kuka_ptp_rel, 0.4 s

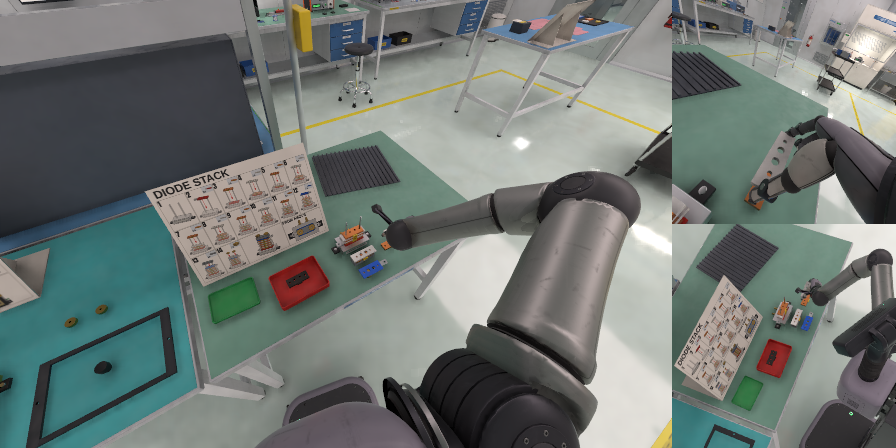R joints 123 57 17 115 34 61 -9, 486 -340 83, 46 9 -88, 20 -98 1, 55, tips 13 -6 104, 13 86 105, 6 37 53, -9 36 47. Torso joints 809. Base. Head -18 52. Camera 122 -26 675, 58 -19 -79, -31 -95 0

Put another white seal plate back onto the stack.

PTP_REL {A1 3.26, A2 -4.47, A3 3.55, A4 4.40, A5 8.03, A6 5.59, A7 -0.52}
GRIP(39.6)
